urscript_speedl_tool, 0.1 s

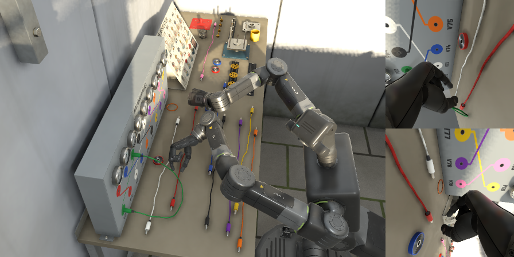R 20 1117 1292, 8 64 76, -99 -5 15, 9, tips 15 30 124, 15 64 125, 7 44 74, -10 40 66, -22 39 59. L -60 1122 901, -15 64 -75, 99 4 -16, 9, tips 15 -30 124, 15 -64 126, 6 -43 74, -10 -40 66, -21 -39 59. Base. Camera 1182, 0 71 71, 100 0 0

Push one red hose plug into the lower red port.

speedl(in_tool([0.037, 0.007, 0.042, 0.07, 0.00, 0.05]), a=5) # right
rq_move(232) # right
set_thumb([0.000, 0.000, 0.000]) # right
set_index([0.000, 0.000, 0.000]) # right
set_middle([0.000, 0.000, 0.000]) # right
set_ring([0.000, 0.000, 0.000]) # right
set_little([0.000, 0.000, 0.000]) # right
speedl(in_tool([0.000, 0.000, 0.000, 0.00, 0.00, 0.00]), a=5) # left
rq_move(231) # left
set_thumb([0.000, 0.000, 0.000]) # left
set_index([0.000, 0.000, 0.000]) # left
set_middle([0.000, 0.000, 0.000]) # left
set_ring([0.000, 0.000, 0.000]) # left
set_little([0.000, 0.000, 0.000]) # left
set_base([0.000, 0.000, 0.00])
